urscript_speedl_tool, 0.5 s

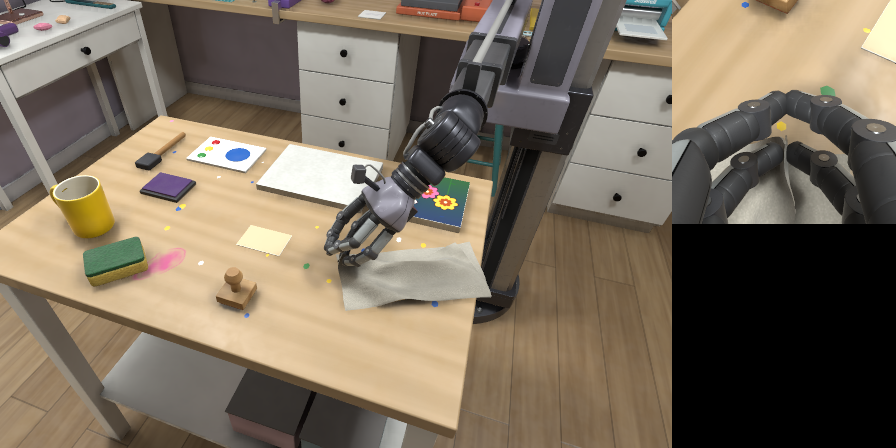R 14 519 526, -66 72 -24, -25 10 96, 0, tips 18 -3 148, 18 7 148, -18 8 148, -18 -8 148. Camera 1340, 1 66 75, 100 -1 0

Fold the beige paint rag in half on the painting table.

speedl(in_tool([0.076, 0.024, 0.048, -0.02, 0.11, 0.09]), a=5)
rq_move(255)
set_thumb([0.000, 0.000, 0.000])
set_index([0.000, 0.000, 0.000])
set_middle([0.000, 0.000, 0.000])
set_ring([0.000, 0.000, 0.000])
